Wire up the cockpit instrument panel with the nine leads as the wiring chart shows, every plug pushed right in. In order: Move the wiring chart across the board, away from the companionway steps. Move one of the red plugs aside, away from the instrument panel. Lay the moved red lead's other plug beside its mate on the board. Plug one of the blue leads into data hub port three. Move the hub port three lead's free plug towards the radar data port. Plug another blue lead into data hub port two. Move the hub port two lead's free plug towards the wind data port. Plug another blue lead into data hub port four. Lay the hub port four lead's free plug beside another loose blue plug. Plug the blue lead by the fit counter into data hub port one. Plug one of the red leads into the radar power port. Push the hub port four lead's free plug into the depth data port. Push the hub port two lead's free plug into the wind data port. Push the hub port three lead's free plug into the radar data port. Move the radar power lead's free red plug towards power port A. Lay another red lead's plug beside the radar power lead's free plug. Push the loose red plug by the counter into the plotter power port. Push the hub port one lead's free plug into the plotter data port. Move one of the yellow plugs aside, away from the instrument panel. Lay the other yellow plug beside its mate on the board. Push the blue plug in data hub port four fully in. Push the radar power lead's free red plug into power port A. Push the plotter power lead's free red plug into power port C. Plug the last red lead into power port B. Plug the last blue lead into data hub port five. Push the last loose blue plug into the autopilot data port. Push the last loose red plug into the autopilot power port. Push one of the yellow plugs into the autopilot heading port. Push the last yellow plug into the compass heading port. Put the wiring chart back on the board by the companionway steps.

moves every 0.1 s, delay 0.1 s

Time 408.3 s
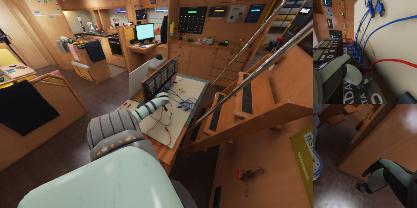C543 R566720169500600500580500561013t513522605i513557605m506537562e518614132 L497645414444577531452500412000t513469604i514450606m506462553e455610331 E562542

L497500500
hold
hold
L499499500t501485495i502516494
L501498499t501500500i500501500
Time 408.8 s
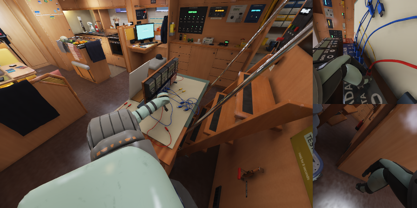C543 R567720169500600500580500561013t513522605i513557605m506537562e518614132 L498645413444577531452500412000t513469604i513450606m506462553e456610331 E562542

L502495498t500501500i500499500
L505490496t500499500
L512482493t500500499
L519477489t500501500i500499500
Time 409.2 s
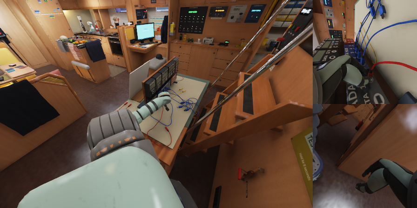C543 R567719168500600499580500561013t513522605i513557605m506537562e519614131 L500643412444577531452500412003t513471604i513449606m506462553e457611330 E562542

L528475484501501501500t500507500i500494499m500500502
L533474481501501502500t500508500i500493499m500501506
L535474480501501502500m500501504
L534475480501501502500
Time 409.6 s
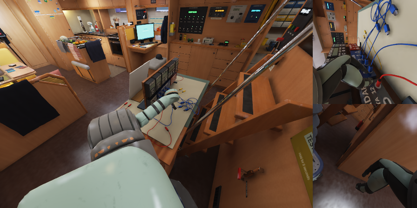C543 R567720169500600500580500561013t513522605i513557605m506537562e519614132 L512631405443576532451500413010t513476604i513444605m506463557e465613330 E562542

L528479484i500499500m500501503e526502500
L519485489500500501500m500500505
L509492494
Lm500500502
